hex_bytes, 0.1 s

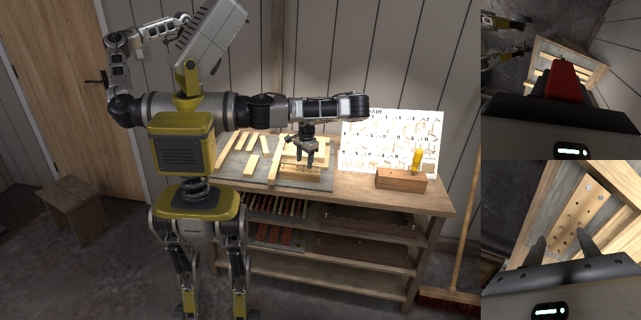R 247 755 1165, 0 100 0, -50 0 87, 60. L -236 394 1374, 2 100 -1, 11 1 99, 42. Base. Camera 1620, -2 53 85, 100 4 0

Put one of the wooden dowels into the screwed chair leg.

800800800800800800739800800800800800800B61800801805
